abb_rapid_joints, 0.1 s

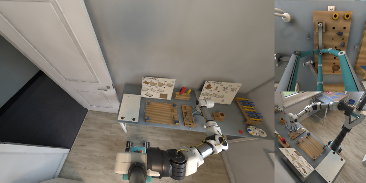R joints 40 68 -45 72 74 -82 -58, 498 -663 895, 0 0 -100, 55 84 0, 7, tips 0 -9 200, 9 6 200, -9 5 199. Torso joints 469. Base. Camera 49 -9 1983, 57 4 -82, 6 -100 -1
MoveAbsJ [40.4,67.7,-45.0,72.2,74.2,-82.2,-58.3], vmax, fine, tool0;
g_MoveTo 7.4;
Set_thumb [0.0,-8.9,199.5];
Set_index [9.1,5.7,200.2];
Set_middle [-9.4,5.1,199.4];
Set_torso [468.7];
Set_base [0.0,0.0,0.0];

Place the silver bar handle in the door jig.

MoveAbsJ [41.3,69.0,-44.4,74.2,74.8,-84.3,-57.6], vmax, fine, tool0;
g_MoveTo 0.0;
Set_thumb [0.0,-3.6,197.7];
Set_index [1.1,0.8,197.2];
Set_middle [-4.1,2.1,197.3];
Set_base [-0.1,-0.1,0.0];
